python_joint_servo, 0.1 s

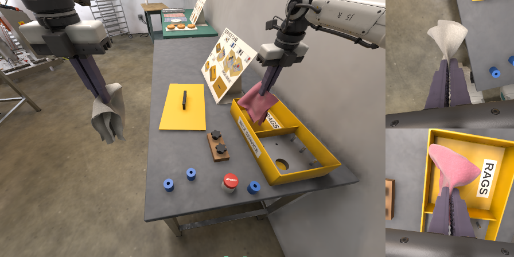R joints 106 29 -106 54 -76 89 14, 622 -272 192, 7 -1 -100, 18 -98 2, 4. L joints 124 44 -107 92 114 -97 49, 469 243 273, 0 0 -100, 5 -100 0, 4. Torso joints 386. Base. Head 0 48. Camera 149 1 503, 67 0 -74, 0 -100 0
right.servo_j([1.855, 0.502, -1.846, 0.948, -1.331, 1.545, 0.238])
right.gripper.move(0.004)
left.servo_j([2.166, 0.767, -1.864, 1.606, 1.991, -1.693, 0.849])
left.gripper.move(0.004)
torso.move(0.386)
base.move(0.000, 0.000, 0.000)
head.move(0.001, 0.836)

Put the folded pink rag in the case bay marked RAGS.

right.servo_j([1.792, 0.502, -1.852, 0.976, -1.355, 1.467, 0.263])
right.gripper.move(0.000)
left.servo_j([2.166, 0.768, -1.864, 1.605, 1.991, -1.693, 0.850])
left.gripper.move(0.000)
